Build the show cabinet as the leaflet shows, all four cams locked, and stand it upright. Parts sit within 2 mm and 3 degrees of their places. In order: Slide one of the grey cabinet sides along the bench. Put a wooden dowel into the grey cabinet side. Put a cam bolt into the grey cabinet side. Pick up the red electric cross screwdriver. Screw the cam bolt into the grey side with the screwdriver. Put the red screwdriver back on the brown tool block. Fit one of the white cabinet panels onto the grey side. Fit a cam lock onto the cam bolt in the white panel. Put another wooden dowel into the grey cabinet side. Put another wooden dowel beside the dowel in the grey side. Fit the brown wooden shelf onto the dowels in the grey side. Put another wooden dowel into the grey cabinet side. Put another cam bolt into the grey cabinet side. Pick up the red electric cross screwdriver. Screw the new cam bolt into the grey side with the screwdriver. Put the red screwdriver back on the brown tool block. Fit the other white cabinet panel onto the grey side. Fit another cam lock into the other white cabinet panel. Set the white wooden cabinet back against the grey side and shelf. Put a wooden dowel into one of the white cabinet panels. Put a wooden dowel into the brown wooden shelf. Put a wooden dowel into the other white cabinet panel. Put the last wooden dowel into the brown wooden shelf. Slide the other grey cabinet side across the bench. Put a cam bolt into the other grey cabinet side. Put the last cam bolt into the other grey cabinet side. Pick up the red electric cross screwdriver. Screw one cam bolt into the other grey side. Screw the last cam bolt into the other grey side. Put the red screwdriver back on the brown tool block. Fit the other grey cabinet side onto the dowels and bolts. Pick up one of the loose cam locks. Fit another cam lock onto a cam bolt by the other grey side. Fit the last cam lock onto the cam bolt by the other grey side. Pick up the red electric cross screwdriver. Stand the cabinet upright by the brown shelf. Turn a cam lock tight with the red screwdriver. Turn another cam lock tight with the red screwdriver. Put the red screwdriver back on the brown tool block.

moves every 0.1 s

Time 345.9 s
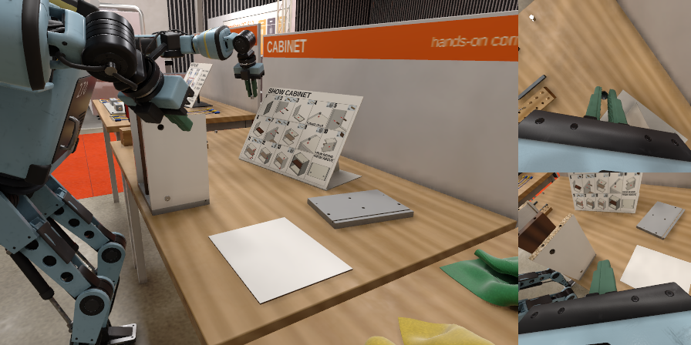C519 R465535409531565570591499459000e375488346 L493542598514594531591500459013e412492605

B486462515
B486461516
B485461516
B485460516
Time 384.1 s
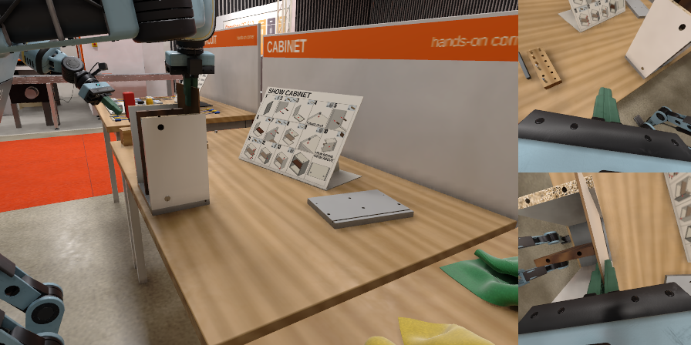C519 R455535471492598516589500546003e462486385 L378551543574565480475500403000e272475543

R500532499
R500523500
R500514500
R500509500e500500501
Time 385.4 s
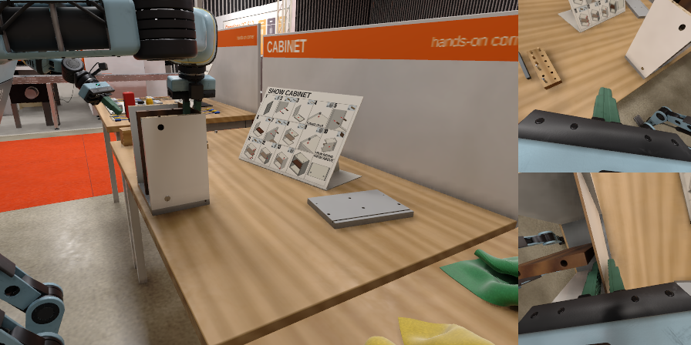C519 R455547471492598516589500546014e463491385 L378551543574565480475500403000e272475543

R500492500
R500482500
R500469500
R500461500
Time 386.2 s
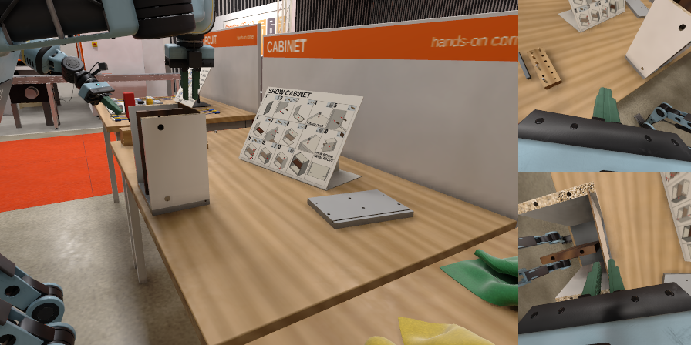C519 R455529471492598516589499546014e462483385 L378551544574565480475500403000e272475543

hold
hold
B504498500
B514494500
B528488500
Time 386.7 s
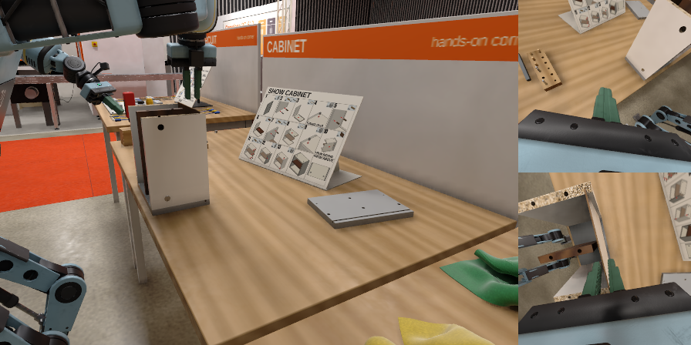C519 R458528471493598516589499546014e464483385 L381550544574564481475500403000e275475543

B541483500
B549480501
B551479501
B546481500
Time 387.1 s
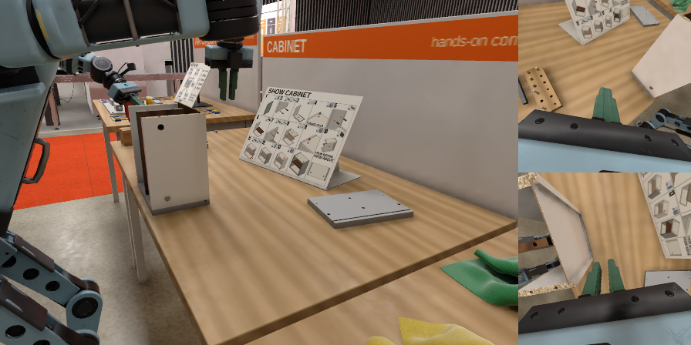C519 R482529473492598516589500546014e485483388 L405551546574565481475500403000e295475545

B536485500
B523491500
hold
hold
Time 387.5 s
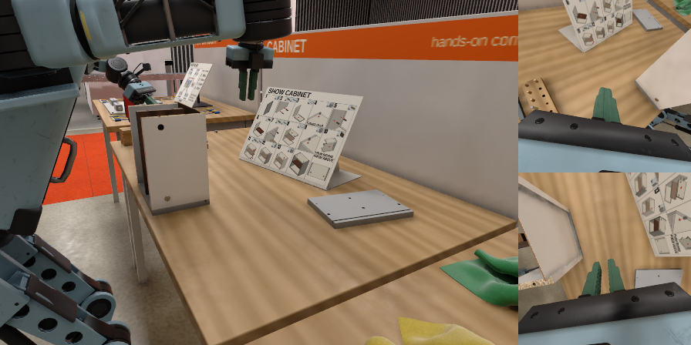C519 R491529474492598516589500546014e497483389 L414551547573565480475500403000e307475546

hold
hold
hold
hold
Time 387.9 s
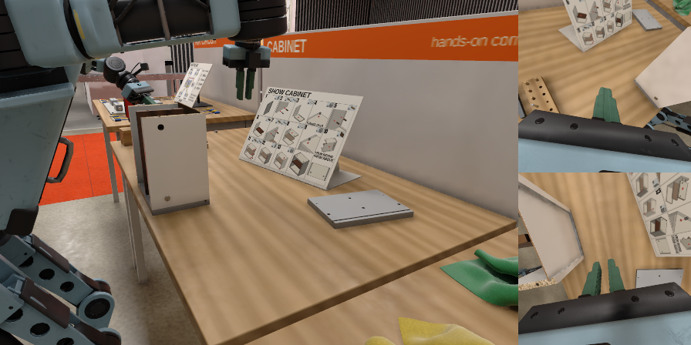C519 R490529474492598516589500546014e497483389 L413551547574565481475500403000e307475546

hold
hold
hold
hold
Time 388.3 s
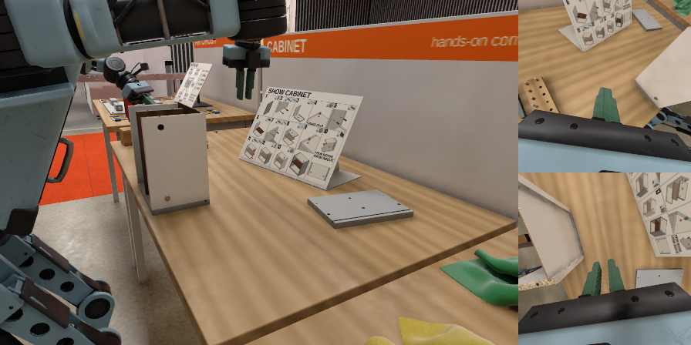C519 R490529474492598516589500546014e497483389 L413551547574565481475500403000e307475546

R505499495502503499500 L504504506501501501520
R511498487505508499500 L509508513502503502500
R522497476509514498500 L518515524504507504500
R531496467513519496500 L525521533507512507500
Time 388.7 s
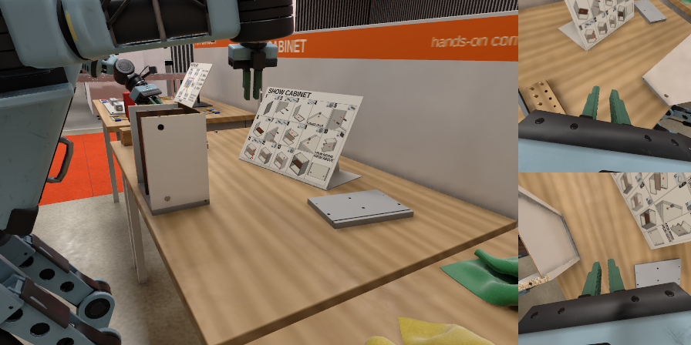C519 R495528469496597523593495535014e498484379 L417554553571568479469502405020e311480551

R536494462516523496500e500506435 L528526538509516510500
R538493460516524496500e494505433 L527527541511519512500
R538493458516524495500 L526528542514521514500
R538492458516524495500 L525527543516522516500
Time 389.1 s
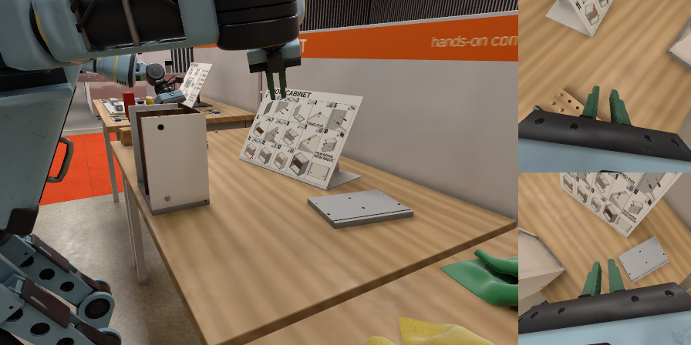C519 R511525452515588544599484499014e497487351 L428566570551582473443508418020e329503560

R539494457516524496500 L524528541518522519500e567544508
R540493457516524496500 L523525541520521520500
R540493456517525496500 L522522539520519521500
R539492456517525495500 L520520536520516521500
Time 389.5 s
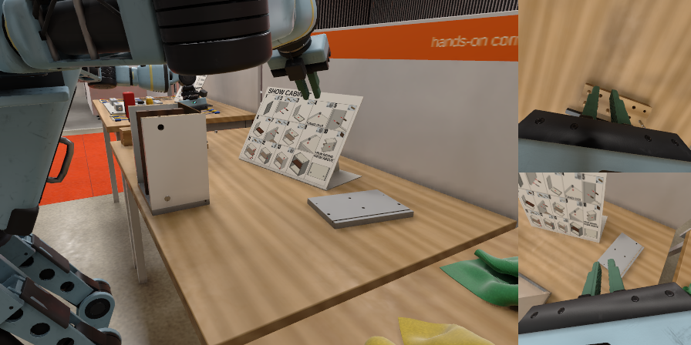C519 R531522431541572555588485455014e488492329 L439578589513598487417504445020e358518562

R539492455516524495500e475505463 L515513528516511516500
R539492455516524495500e477504470 L509507519511507510500
R537492456516524495500e479504475 L503503510506503505500
R534493459514522496500 L501501504503501502500
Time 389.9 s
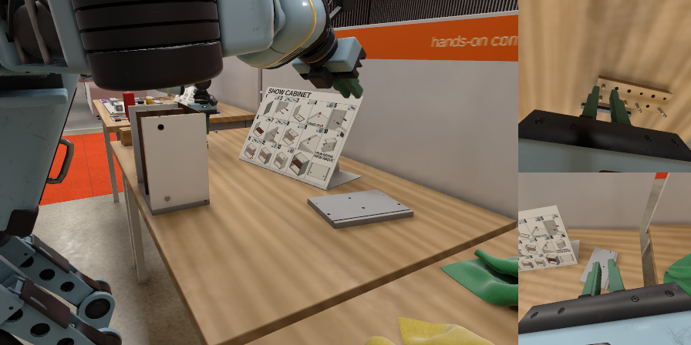C519 R547518412565556552565494425014e479495316 L442581595499600500412499452020e374519560

R526494469511516497500
R516497480507510498500
R508499490503505499500
hold
